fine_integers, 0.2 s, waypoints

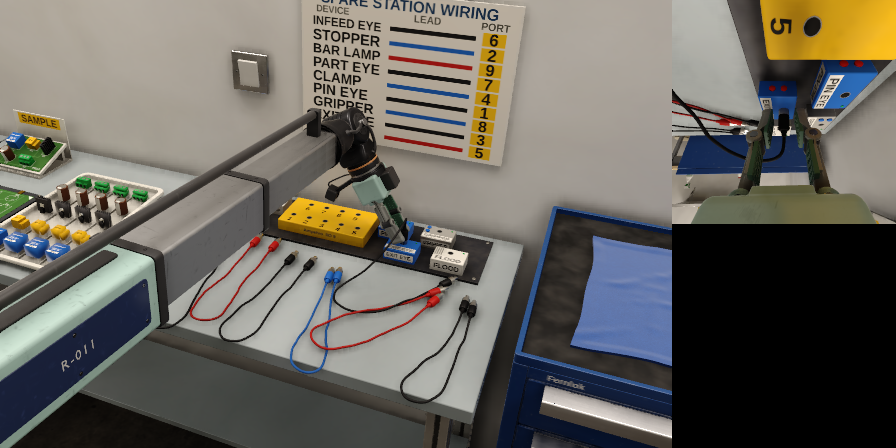R 959 -154 57, 3 -50 -86, 100 7 0, 28. Base. Camera -130 -475 753, 79 33 -52, 39 -92 1
95898,-15403,5679,18530,19840,-5051,2757,0,0,0

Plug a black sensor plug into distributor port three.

95864,-14894,7679,18531,19841,-5054,2756,0,0,0
